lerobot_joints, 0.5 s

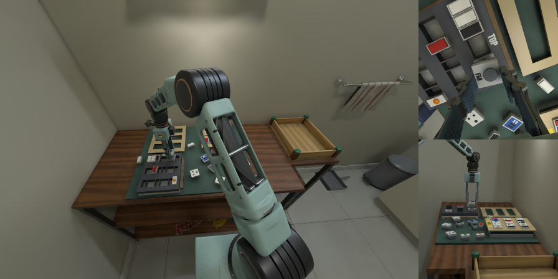R joints -25 45 11 80 -9 56 -44, 526 307 127, 0 0 -100, 99 -13 0, 43. Torso joints 420. Base. Camera 2 129 709, 71 -5 -70, -8 -100 0
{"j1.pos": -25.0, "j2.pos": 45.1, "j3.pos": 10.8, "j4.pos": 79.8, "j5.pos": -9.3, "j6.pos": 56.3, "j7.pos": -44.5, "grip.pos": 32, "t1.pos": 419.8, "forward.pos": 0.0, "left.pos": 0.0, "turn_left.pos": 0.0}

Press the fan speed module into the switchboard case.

{"j1.pos": -28.0, "j2.pos": 49.0, "j3.pos": 12.6, "j4.pos": 73.9, "j5.pos": -11.2, "j6.pos": 58.0, "j7.pos": -47.9, "grip.pos": 24, "t1.pos": 419.8, "forward.pos": 0.1, "left.pos": 0.0, "turn_left.pos": 0.0}
